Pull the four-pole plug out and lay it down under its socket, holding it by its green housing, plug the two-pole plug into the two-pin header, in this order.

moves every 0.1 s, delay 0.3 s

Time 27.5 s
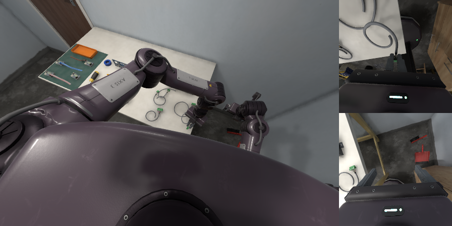C567 R592653307518594529584500446110e559621206 L530668294475593474571499429009e484565307

L492499525501530500500
L493500525500530500500e505496496
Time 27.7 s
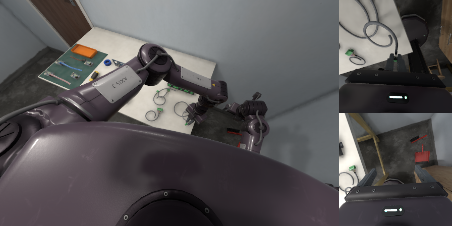C567 R592653307518594529584500446110e559621206 L528667299470593480554499416009e487562305

L493500525500530500500
L493499525500530500500e498496502
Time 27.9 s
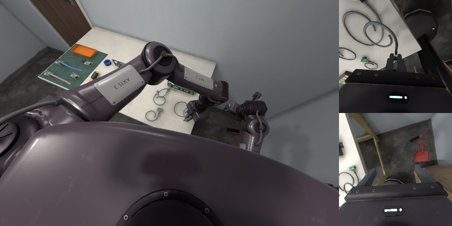C567 R592653307518594529584500446110e559621206 L526667305466593488533499405009e489560304

L493499525500531499500e494496506
L493499525500530499500e491497508
